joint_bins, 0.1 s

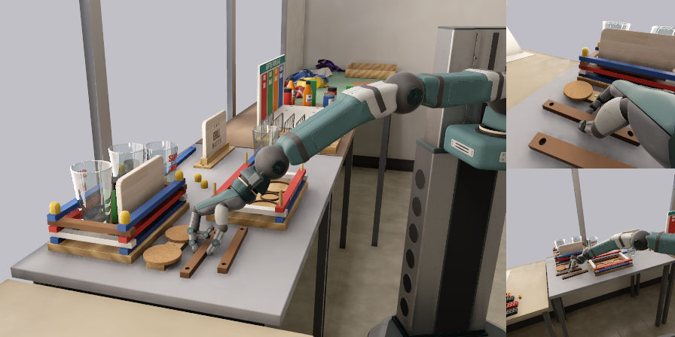R joints 76 80 38 12 49, 298 -807 814, 53 -23 -82, -39 -92 0, 7, tips 16 31 124, 15 63 125, 6 43 73. Torso joints 608. Base. Camera 1246 -832 1312, -94 13 -32, 13 99 1

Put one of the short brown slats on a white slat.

128 128 128 128 128 0 128 127 128 128 128 128 128 128 127 128 128 128 128
